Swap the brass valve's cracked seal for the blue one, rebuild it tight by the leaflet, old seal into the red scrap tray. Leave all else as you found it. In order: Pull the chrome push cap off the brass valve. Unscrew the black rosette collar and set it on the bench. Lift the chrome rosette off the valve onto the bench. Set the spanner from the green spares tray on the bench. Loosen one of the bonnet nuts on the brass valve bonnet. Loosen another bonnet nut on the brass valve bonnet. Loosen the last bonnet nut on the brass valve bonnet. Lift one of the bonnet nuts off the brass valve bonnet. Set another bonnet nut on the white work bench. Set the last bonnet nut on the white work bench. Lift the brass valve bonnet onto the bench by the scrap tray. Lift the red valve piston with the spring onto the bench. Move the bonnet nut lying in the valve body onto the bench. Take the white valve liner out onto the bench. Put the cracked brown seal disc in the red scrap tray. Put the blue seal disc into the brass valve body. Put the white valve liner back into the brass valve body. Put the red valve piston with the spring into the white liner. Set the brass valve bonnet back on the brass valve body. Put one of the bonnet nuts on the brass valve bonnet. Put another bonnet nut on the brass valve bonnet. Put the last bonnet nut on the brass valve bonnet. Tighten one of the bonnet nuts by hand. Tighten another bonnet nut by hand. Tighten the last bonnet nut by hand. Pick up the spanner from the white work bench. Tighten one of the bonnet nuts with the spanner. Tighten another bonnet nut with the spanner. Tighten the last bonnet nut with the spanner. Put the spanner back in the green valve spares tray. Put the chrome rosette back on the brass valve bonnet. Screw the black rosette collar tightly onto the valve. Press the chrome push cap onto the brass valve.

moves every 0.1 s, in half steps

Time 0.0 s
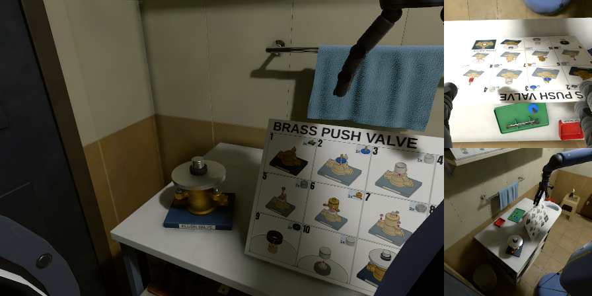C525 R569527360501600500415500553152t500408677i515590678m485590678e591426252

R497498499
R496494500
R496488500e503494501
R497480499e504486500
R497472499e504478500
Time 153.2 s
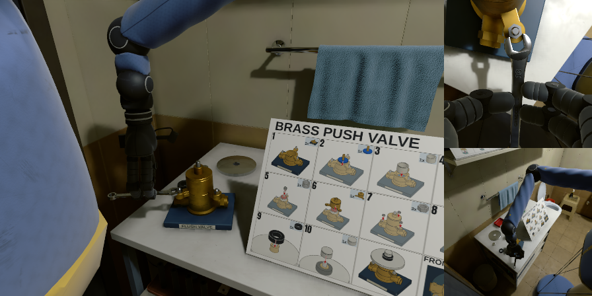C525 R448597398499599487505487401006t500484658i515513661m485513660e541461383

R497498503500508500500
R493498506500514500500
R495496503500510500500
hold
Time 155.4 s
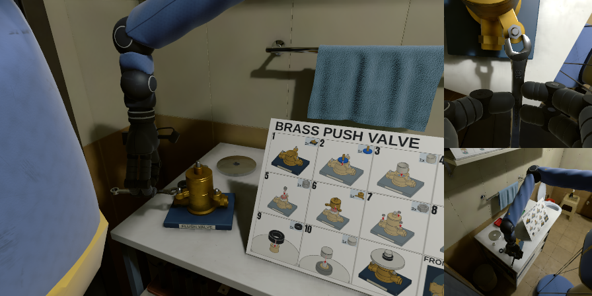C525 R448597400497599487491487401006t500484658i515513661m485513661e543463382

R502498500t500504498i500495497
hold
R502498500
hold
hold
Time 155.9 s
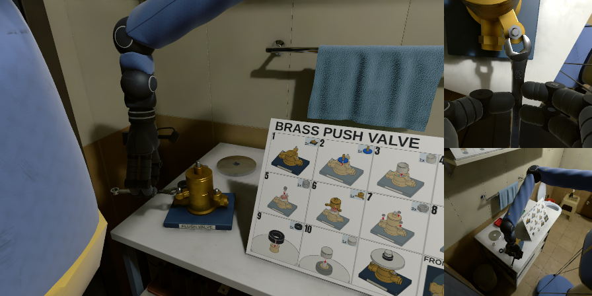C525 R448597400497599487491487401006t500484658i515513661m485513660e543463381

R500496498
R495494497
R493488498
R493484498
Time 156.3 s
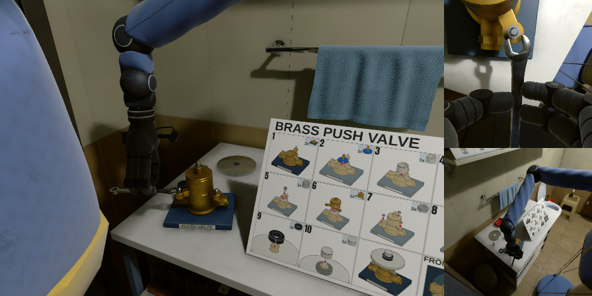C525 R448596400497599487491487401006t500484658i515513661m485513660e543462382

R499480494
R508478490500498500500
R517482484500494500500
R522490480500494500500
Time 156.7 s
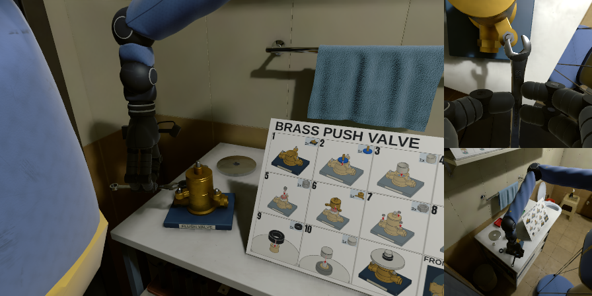C525 R450592398497599487493487401006t500484658i515513661m485513660e546460381

R522496480500494500500
R516496482500494500500
R508496490
hold
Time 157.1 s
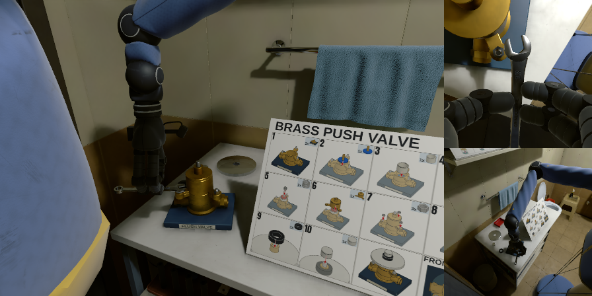C525 R454591395497599488496488401006t500484658i515513661m485513660e550459379

hold
hold
R487502507498504499500
R478504520496510499500
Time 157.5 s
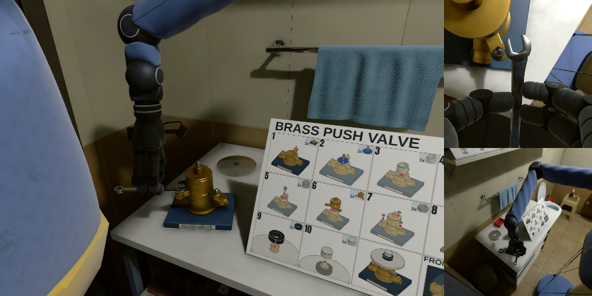C525 R453592396497599487495487401006t500484658i515513661m485513660e549459379

R468504528492512500500e472512511
R466506529492512502500e466512514
R476510518496508501500
R491512504
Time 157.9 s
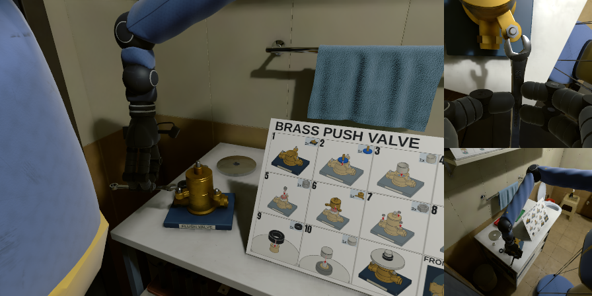C525 R447594401496598482487481403006t500484658i515513661m485513660e542462382

R500508500
R500508498
R498506499
R498504499
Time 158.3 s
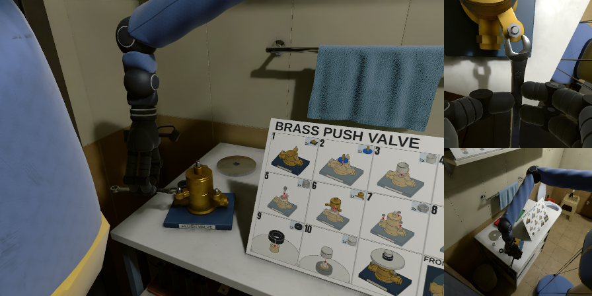C525 R448596401495598482487482403006t500484658i515513661m485513660e542463382

hold
hold
hold
R500498498
